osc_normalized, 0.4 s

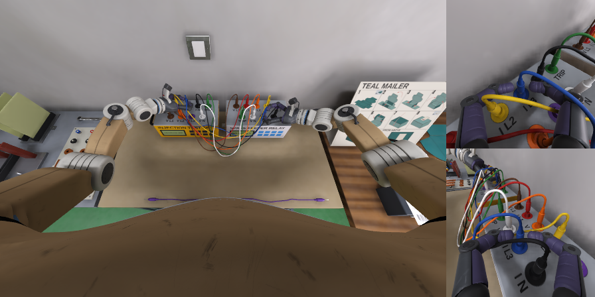R 535 -185 143, 47 81 -35, 86 -50 0, 21, tips 0 -19 130, 0 18 130. L 603 169 142, 67 -55 -50, -64 -77 0, 23, tips 0 21 130, 0 -18 131. Base. Head 0 63. Camera 79 -1 671, 45 0 -89, 0 -100 0

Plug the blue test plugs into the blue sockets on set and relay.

[-0.069, -0.086, 0.250, -0.142, -0.117, 0.080, 0.67, 0.000, 0.000, 0.000, 0.000, 0.000, 0.000, -0.059, 0.033, 0.309, 0.107, -0.109, -0.042, 0.69, 0.000, -0.013, 0.000, 0.000, 0.000, 0.000, 0.000, 0.000, 0.000, 0.000, 0.000]
